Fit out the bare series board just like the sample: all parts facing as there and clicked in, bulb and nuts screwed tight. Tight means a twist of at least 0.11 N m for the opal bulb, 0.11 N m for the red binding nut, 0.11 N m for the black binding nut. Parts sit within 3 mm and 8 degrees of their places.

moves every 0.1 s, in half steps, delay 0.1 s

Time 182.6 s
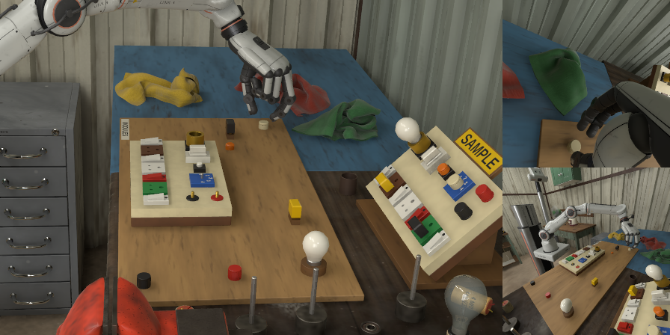C525 R519680719499600500593501463036t521537676i534595678m509595678r486557594l470555585e409608658

R498524498
R500512498
hold
hold
hold
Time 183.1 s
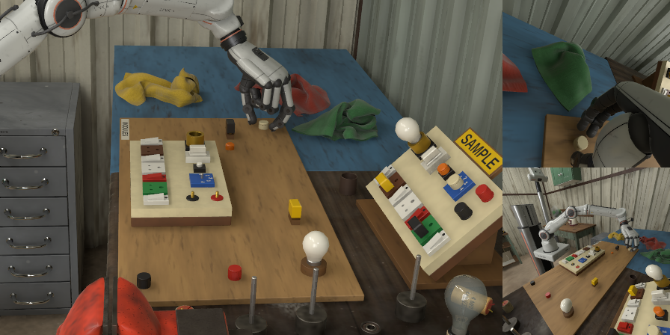C525 R519685719500600500593500463036t521537676i534595678m509595678r486557594l470555585e409609658

R498500498t500502501i500496500m500496500
Rt500504501i500494500m500494500
Rt500505500i500494500m500494500
Rt500506500i500494500m500494500
Rt500506500i500494500m500494500
Rt500505500i500494500m500494500
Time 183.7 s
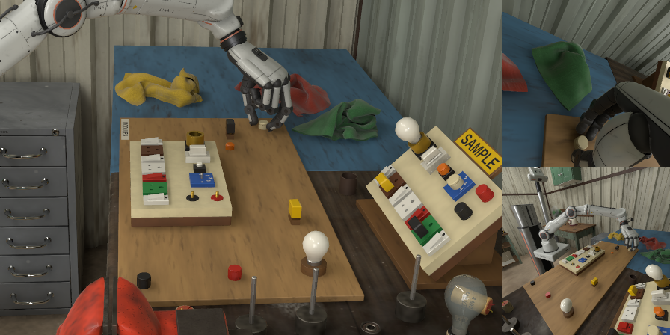C525 R519686719500600500593500463024t521543677i534588678m509588678r486557594l470555585e409609658

Rt500505500i500494500m500494500
Rt500502499i499498499m500498499
R500494498t501508498i499497499m500497498r500501498l500500499
R498488496t501514496i499495498m500495497r500500496l501500496
R494476486500498500500t501517495i499492498m499493497r500500496
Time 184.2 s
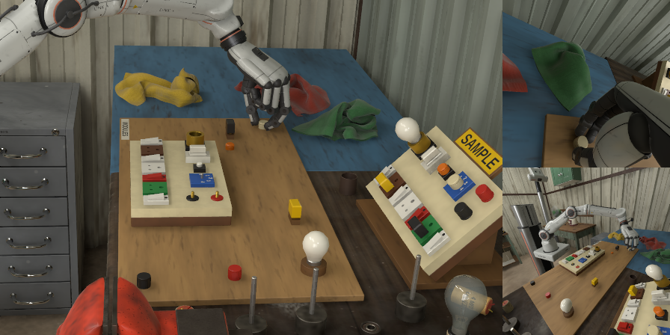C525 R519685719500600500593500463016t521546677i534583678m509583678r486557594l470555584e409609658

R492468470i498492497r500500496l501501496
R488462454502496500500i498491497m500492496r500500496l501501496
R482462440500496500500r500500496
R478462426500494500500t501514496i499492497m500492497r500501496l500501497
R474466416500494500500t501515495i498492497r499501496l500501497
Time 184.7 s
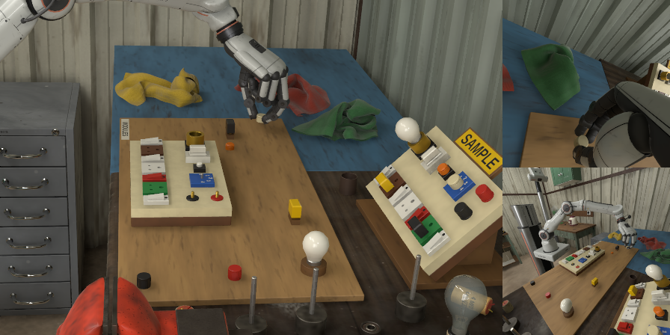C525 R516677710500600500594500466014t521548677i534583678m509583678r486557587l471556578e405597651

R470468408500494500500r499501496l500501497
R466470402500494502500r499501496l500501497
R466472394500494502500
R468476392498492502500r500502498l500501498
R468478392498492502500
